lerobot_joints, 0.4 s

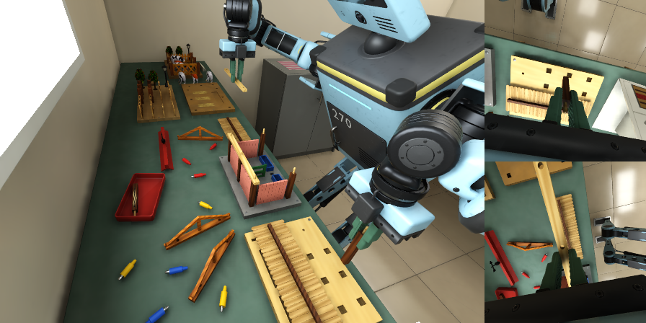R joints 139 64 -81 121 110 -107 -29, 404 -297 1016, 0 0 -100, -100 0 0, 13. L joints 135 77 -90 135 -78 97 -121, 360 324 930, 0 0 -100, -1 100 0, 11. Torso joints 339. Base. Camera 664 473 1281, -29 -73 -62, -94 32 7
{"right_j1.pos": 138.5, "right_j2.pos": 64.0, "right_j3.pos": -80.5, "right_j4.pos": 121.4, "right_j5.pos": 110.0, "right_j6.pos": -106.8, "right_j7.pos": -29.1, "right_grip.pos": 12, "left_j1.pos": 135.4, "left_j2.pos": 76.8, "left_j3.pos": -90.3, "left_j4.pos": 135.0, "left_j5.pos": -78.4, "left_j6.pos": 97.0, "left_j7.pos": -120.8, "left_grip.pos": 10, "t1.pos": 339.1, "forward.pos": 0.0, "left.pos": 0.0, "turn_left.pos": 0.0}

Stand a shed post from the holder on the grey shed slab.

{"right_j1.pos": 138.6, "right_j2.pos": 63.9, "right_j3.pos": -80.5, "right_j4.pos": 121.4, "right_j5.pos": 110.1, "right_j6.pos": -106.8, "right_j7.pos": -29.0, "right_grip.pos": 8, "left_j1.pos": 142.5, "left_j2.pos": 59.9, "left_j3.pos": -86.4, "left_j4.pos": 132.3, "left_j5.pos": -67.2, "left_j6.pos": 98.7, "left_j7.pos": -105.2, "left_grip.pos": 7, "t1.pos": 339.0, "forward.pos": -0.1, "left.pos": 0.2, "turn_left.pos": 0.0}
